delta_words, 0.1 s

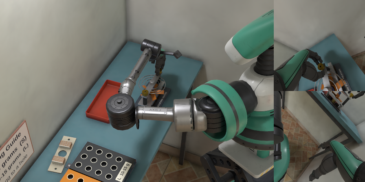R 466 1430 1321, 0 100 1, -99 0 17, 96, tips 15 -12 123, 21 106 124, 4 106 125, -12 107 122, -28 104 102. L 93 1202 1359, -1 100 -1, -26 -1 -96, 27, tips 15 -26 125, 24 -68 126, 6 -67 125, -9 -40 59, -22 -40 53. Base. Camera 2123, 0 70 71, 100 0 0

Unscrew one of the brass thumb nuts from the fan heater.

R right 0t500500500m500500500r500500500l500500500 L away 1 cw 25 tipright 1 open 1t500500500i500500500m500500500r500499503l501501504 B500500500
